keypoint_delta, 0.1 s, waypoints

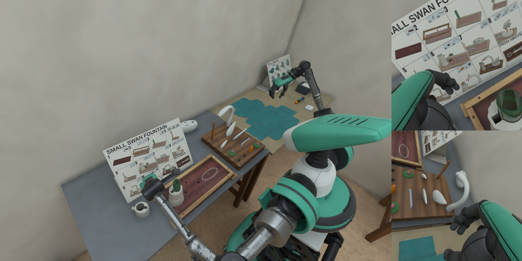R 532 615 1017, 1 100 0, -100 1 -5, 31, tips 15 23 125, 23 69 125, 6 70 125, -10 40 66, -21 39 60. L -136 772 454, 18 98 12, 60 -1 -80, 78, tips 15 0 124, 23 -93 126, 6 -93 125, -10 -40 66, -21 -39 59. Base. Camera 889, 3 67 74, 100 -4 0

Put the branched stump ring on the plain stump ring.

R500500501505500500496500500t500500500i500500500m500500500r500500500l500500499 L496506492505503517465502492t500501500i500500500m500500500r500500500l500500500 B500500500
